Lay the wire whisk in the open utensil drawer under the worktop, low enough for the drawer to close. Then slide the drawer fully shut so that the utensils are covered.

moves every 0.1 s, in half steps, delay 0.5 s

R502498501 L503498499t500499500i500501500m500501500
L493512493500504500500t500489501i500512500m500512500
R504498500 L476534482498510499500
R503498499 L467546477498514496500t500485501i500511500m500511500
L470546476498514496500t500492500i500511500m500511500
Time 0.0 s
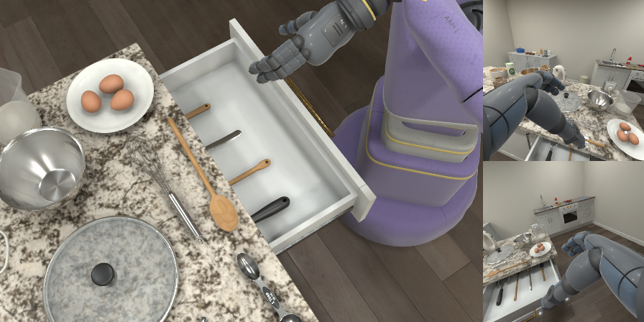C564 R519651489490565424401502515083t517489604i526592607m507592607e567682563 L502646368429568520539515591083t517511604i526408607m507408607e586641321

L472540480498512499500t500489501i500507500m500504500
L473538483498512499500t500496500m500504500e483562489
L471540482497514498500t500488499i500507499m500503499e514520493
L471542479497514498500t501476496i500517497m500509499e531490496
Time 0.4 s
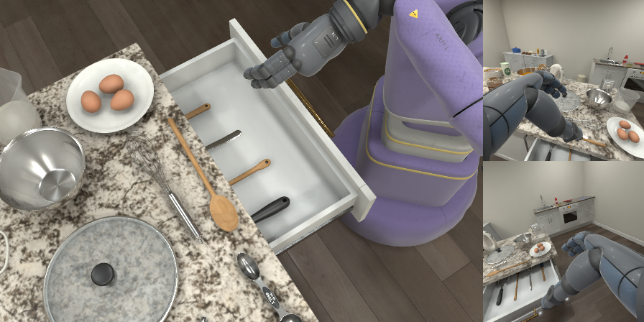C564 R519651490490565424401502515083t517489604i526592607m507592607e567682563 L499652366431569522544516589067t517501605i526419607m507419607e584646319

L473546476498512496500t500502500i500501500m500501500e527486498
L465556473498514496500e517492499
L455566466498518496500
L450574463499520494500
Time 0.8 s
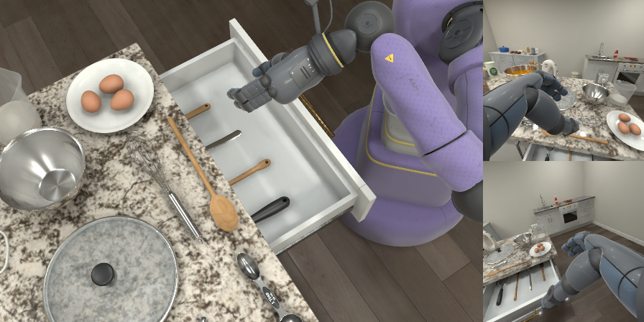C564 R519651489490565424401502515083t517489604i526592607m507592607e567682563 L492661361435570528553516584049t517491606i526426607m507426607e579663315

L448574462496522495500
L447574464496522495500
L447574464498520496500
L449572465498518496500
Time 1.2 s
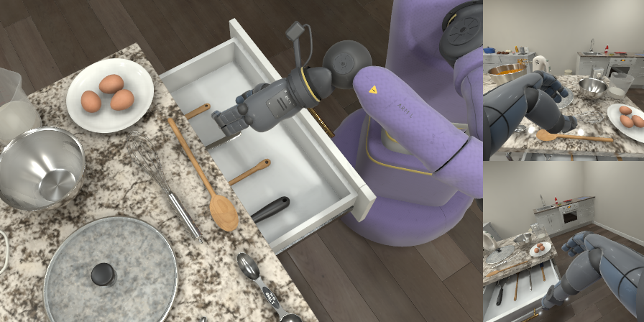C564 R519651489490565424401502515083t517489604i526592607m507592607e567682563 L484673355440573533562516577042t517488606i526429606m507429606e585660314

L452572464498518496500
L454570468499514497500
L457566470498510499500
L466558476
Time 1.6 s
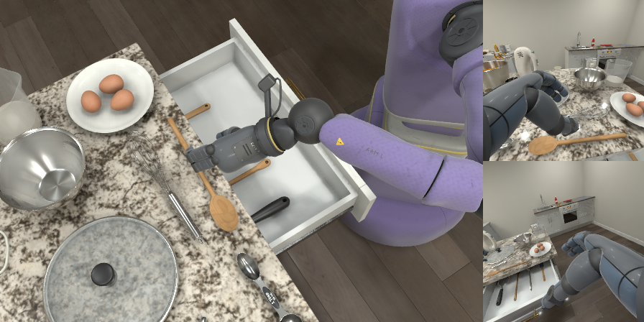C564 R519651489490565424401502515083t517489604i526592607m507592607e567682563 L473690346449576540574515566047t517491606i526428607m507428607e583662314

L476546482
L487526491
L497508498
hold
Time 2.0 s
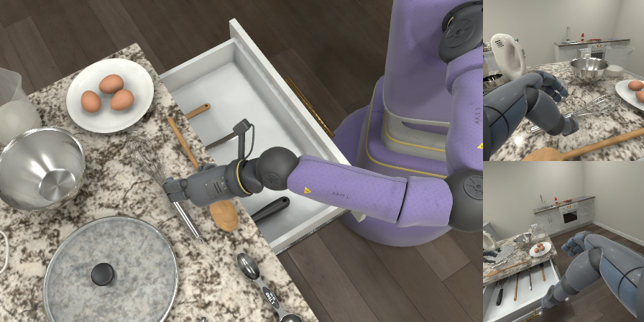C564 R519651489490565424401502515083t517489604i526592607m507592607e567682563 L462706338456578545581513557047t517491606i526428607m507428607e575671315

hold
hold
hold
L503492502
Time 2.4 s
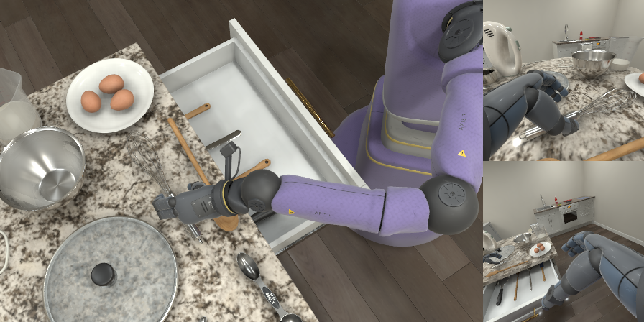C564 R519651489490565424401502515083t517489604i526592607m507592607e567682563 L457716334457578545582514555047t517491606i526428607m507428607e570679316

L506490502
hold
L503496502500502500500
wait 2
L500512496t500495500i500505500m500505500
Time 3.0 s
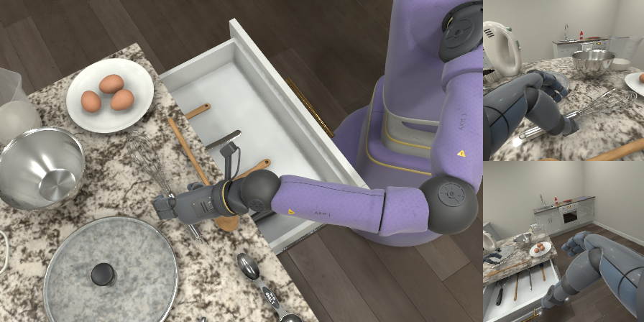C564 R519651489490565424401502515083t517489604i526592607m507592607e567682563 L457715334457578545582514556047t517491606i526428607m507428607e570679316

L499530490
L500542493500498500500i500505500m500505500
L500542496t500496500i500505500m500505500
L501534498t500496500i500505500m500505500
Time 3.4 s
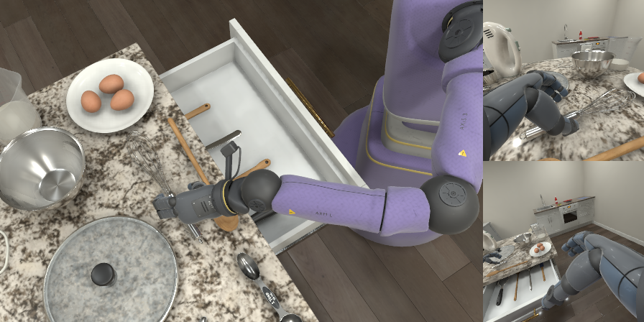C564 R519651489490565424401502515083t517489604i526592607m507592607e567682563 L457715335457578545583514555047t517491606i526428607m507428607e570679316

L503524499t500496500i500505500m500505500
Lt500496500i500505500m500505500
L503500502t500496500i500505500m500505500
Lt500495500i500505500m500505500
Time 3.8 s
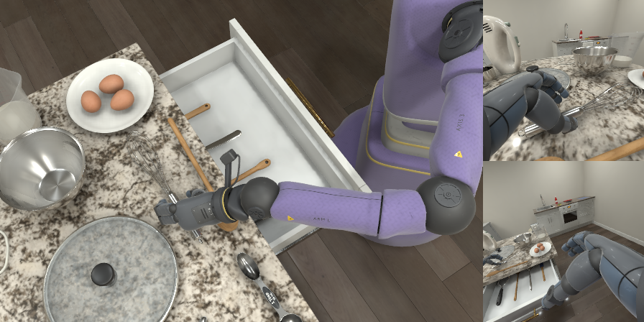C564 R519651489490565424401502515083t517489604i526592607m507592607e567682563 L457721333457578545582514555038t517487606i526433607m507433607e569681317

Lt500495500i500505500m500505500
Lt500495500i500505500m500505500
Lt500495500i500503500m500505500
Lt500500499i500499500m500506500
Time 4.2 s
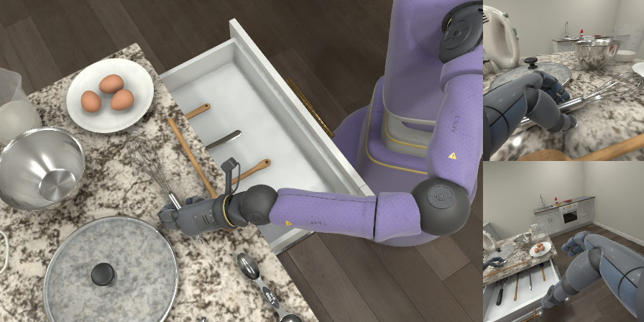C564 R519651489490565424401502515083t517489604i526592607m507592607e567682563 L457727332457578545582514555028t517483606i526439607m507439607e568683317

Lt500500499
Lm500506499
hold
Lm500506499
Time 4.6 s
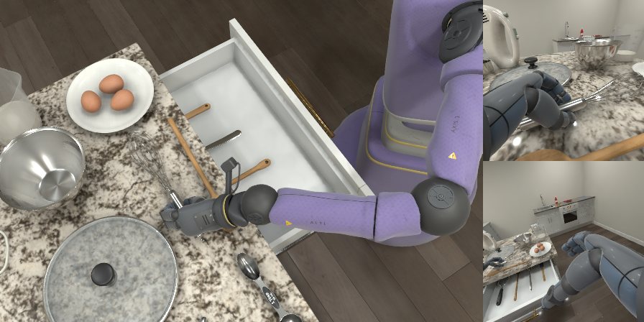C564 R519651489490565424401502515083t517489604i526592607m507592607e567682563 L457727332457578545582514555018t517478606i526445607m507445607e568683317

hold
R503496502
R506490502e505490503 L503488499t500494499i500504498m500503499
R506478502e513472509 L504476500t501486497i500509496m500506498e501496503
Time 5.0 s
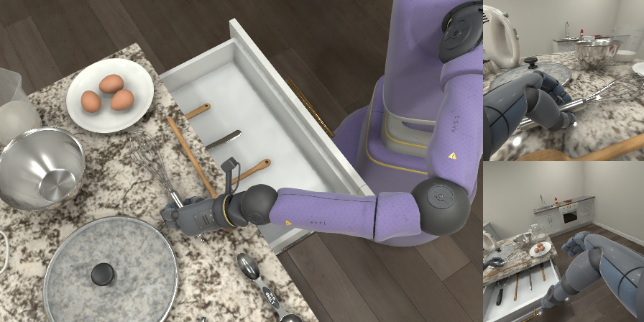C564 R519651489490565424401502515083t517489604i526592607m507592607e567682563 L457727332457578545582514555018t517480606i526446607m507446607e568683317

R506464502e518456509 L504460500501500503500t502478494i500514494m500508497e501488503
R506452502e518448505 L504452500t503477493i500515493m500508497e502482504
R505446503e518442502 L503440502i500515493m500508497e501476503
R503448502501500503500e516444501 L503444502t506478493m500508497e500476504
R503452502e514450500 L503450502t507478493e500478504
R502456501e513454499 L502454501t508478492e498480506
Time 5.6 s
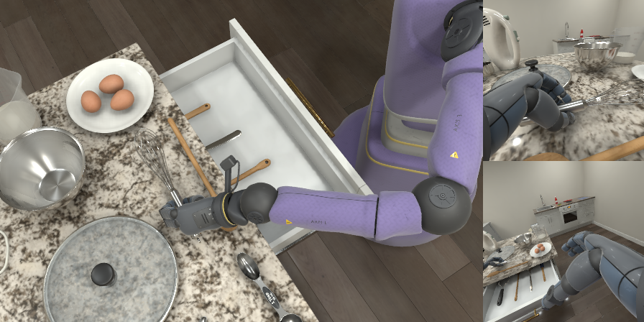C564 R520648489490565424401502515083t517489604i526592607m507592607e568678564 L457724332457578545582514555014t516478605i526447606m507448606e568682317

R502458501e513454499 L503454502e498480506
R502458504e513454499 L503454502e498478506
R502456504e511454498 L503454502e497478508
R503458502e511454498 L502454501e497476508
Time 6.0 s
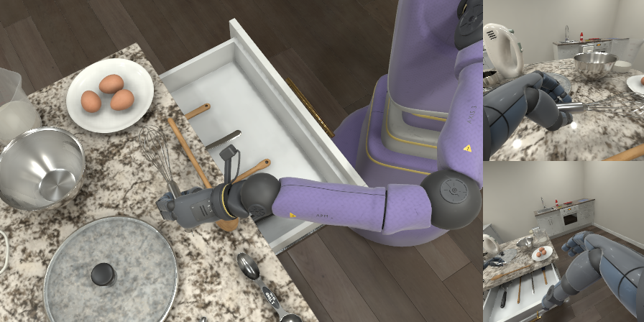C564 R520637489489565425401501515083t517489604i526592607m507592607e572666565 L457713332456578545582514555012t513476605i526449606m507449606e569676317

R503458502e511454498 L503456502t509478493e497476508
R502454504e509452496 L502450501e497476508
R501456503e508454498 L503454502e496478510
R502456501e508452498 L503454502e496476510
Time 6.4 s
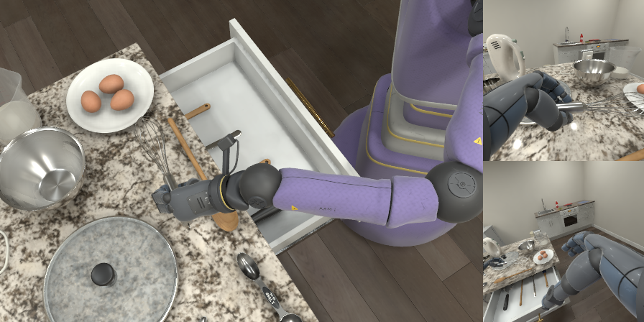C564 R520627489489565425401501515083t517489604i526592607m507592607e575655565 L457704332456578545582514556011t513476605i526449606m507449606e570670318

R503460502e510454499 L502458501e495476511
R503468502498500499500e511460502 L502466501e495480511
R501482503e506474502 L502480504t510477492e495496511
Le495508508
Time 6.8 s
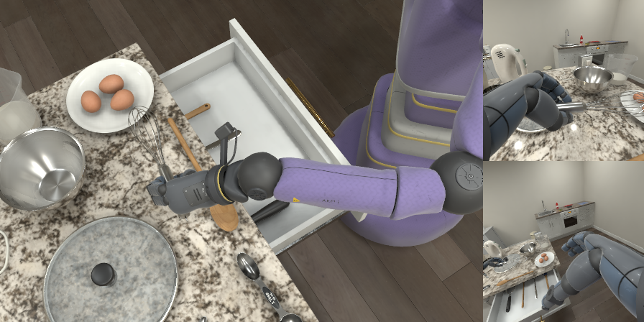C564 R520618489489565425401501515083t517489604i526592607m507592607e578645564 L457694332456578545582514556012t514476605i526449606m507449606e570664319

hold
hold
hold
hold
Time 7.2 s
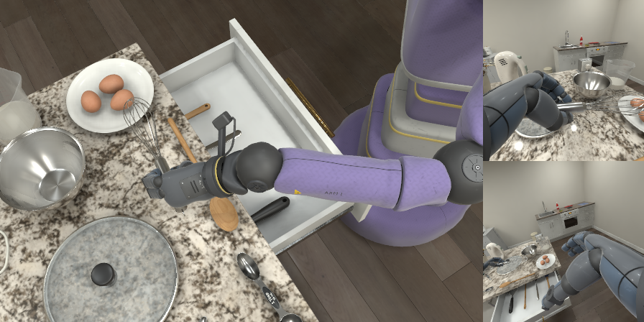C564 R520611489490564424401501515083t517489604i526592607m507592607e580635565 L457687332456578545582514555012t514476605i526449606m507449606e570658321

L530510517502502494500
L559526533504502490500
L579534543506502487500
L586538551507502485500
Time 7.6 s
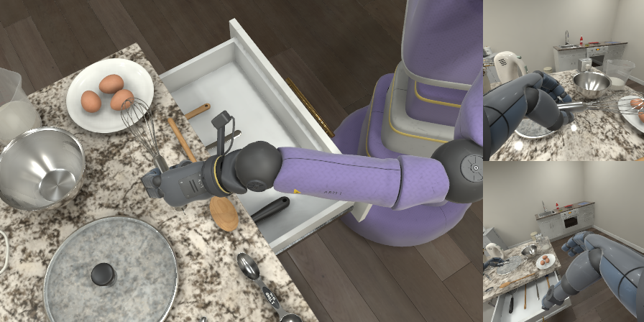C564 R519611489490564424401502515083t517489604i526592607m507592607e581634565 L456687332456578545582514556012t515476605i526449606m507449606e570659322

L589542554507502485500
L590544555508502484500
L590542555508502484500
L589540557508502484500
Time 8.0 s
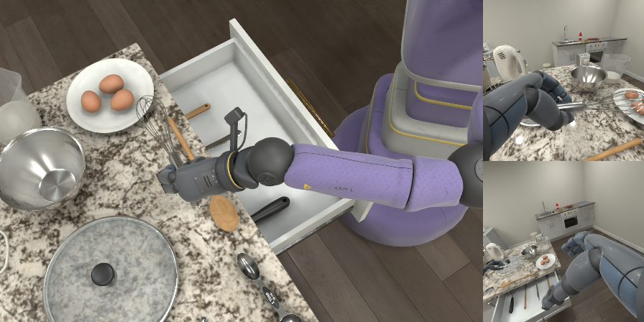C564 R519611489490564424401501515083t517489604i526592607m507592607e581634565 L466692338462579547583508555012t516476605i526449606m507449606e577654317

L589540557510502485500
L589540554510502485500
L585546552507502485500
L576554548506502487500t510477491i500514494
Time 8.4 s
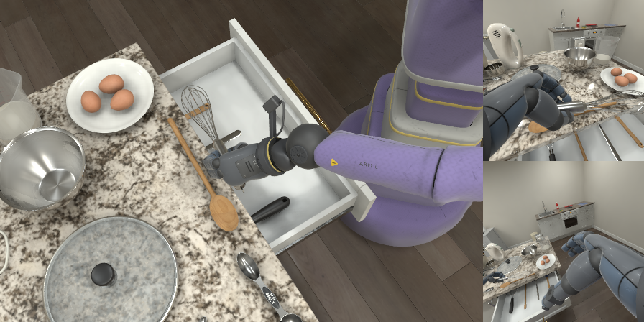C564 R519611489490564424401501515083t517489604i526592607m507592607e581634565 L482701349471581551585497553012t516476605i526449606m507449606e580641314

L559570538506502490500
L542584527504500493500
L522592514500500496500
L510594506
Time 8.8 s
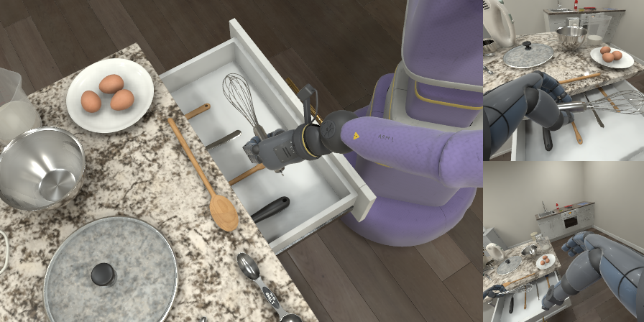C564 R519611489490564424401501515083t517489604i526592607m507592607e580634565 L501711361481580557585484551012t516476605i526449606m507449606e581632314

L502590504
L501586503502500501500e505580522
L501578503t506478492m500509496
L501572503
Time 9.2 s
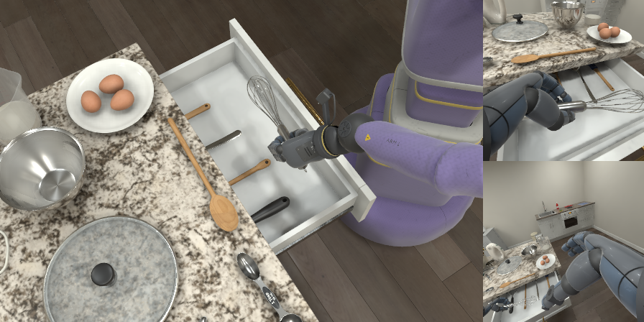C564 R519611489490564424401501515083t517489604i526592607m507592607e580634565 L512728369487579560584477549012t518476605i526448607m507448607e582642313

L502558501
L502542501
L500530500
L502522501
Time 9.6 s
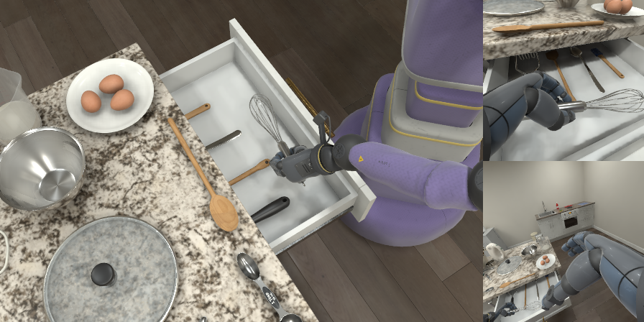C564 R519611489490564424401501515083t517489604i526592607m507592607e580634565 L513749369488579560584476549012t518476605i526448607m507448607e584662317

L502510501
L503502499
hold
hold
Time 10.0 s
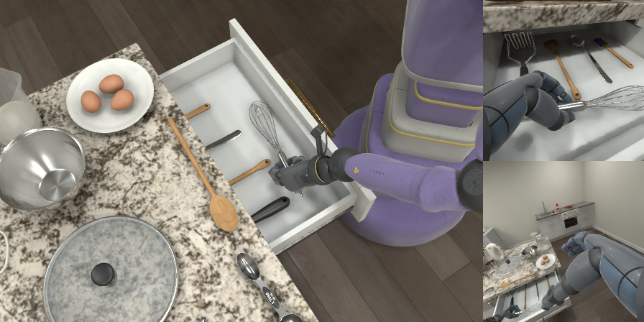C564 R519611489490564424401501515083t517489604i526592607m507592607e580634565 L513761369488579560584476549012t518476605i526448607m507448607e585674322

hold
hold
L501498498
hold
L500498500497500501500t505478492
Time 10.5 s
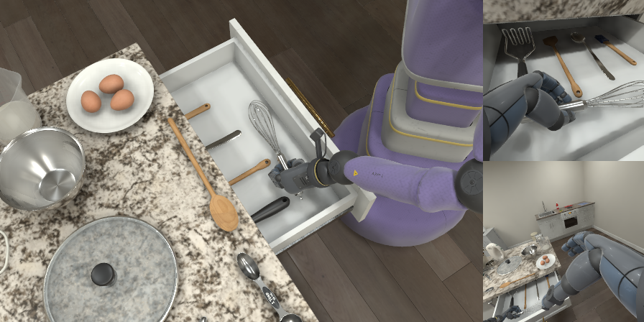C564 R519611489490564424401501515083t517489604i526592607m507592607e580634565 L513763369488579560584476549012t518476605i526448607m507448607e586676323

hold
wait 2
L503502499t502488497i500508497m500505498
L503506499t501500500i500499500m500499500
Lt500502500i500497500m500497500
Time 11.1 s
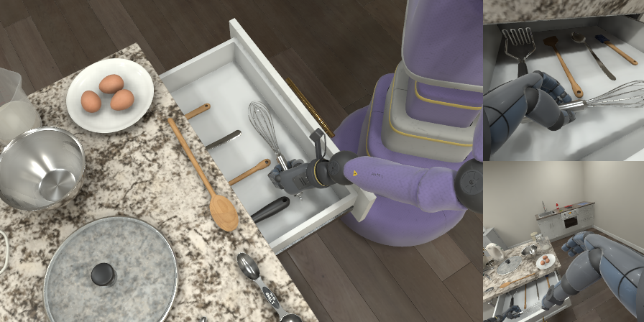C564 R519611489490564424401501515083t517489604i526592607m507592607e580634565 L512764369487579560584476549012t518476605i526448607m507448607e585677323

L504500500t501503499i500495500m500495500
L504478500t500508499i500486500m500486500
L506452499t500510499i500483500m500483500
L507422500t499505500i500490500m500488500
L511404502i500497500m500497500
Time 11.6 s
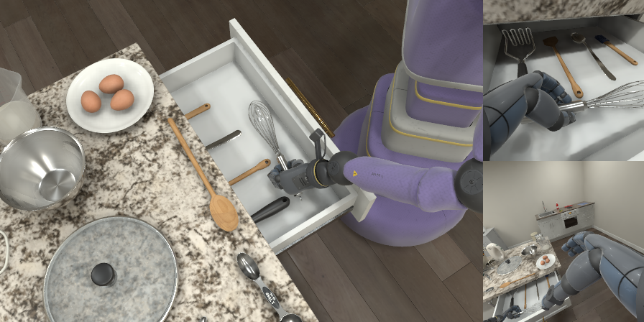C564 R519611489490564424401501515083t517489604i526592607m507592607e580634565 L512764369487579560584477549015t518479606i526448606m507448606e585677323

L515394510499500502500t499498500i500501500m500501500e489412469
L526400522498502506500e489416476
L544420542494506513500t500499500i500501500m500501500
L562442563490508520500
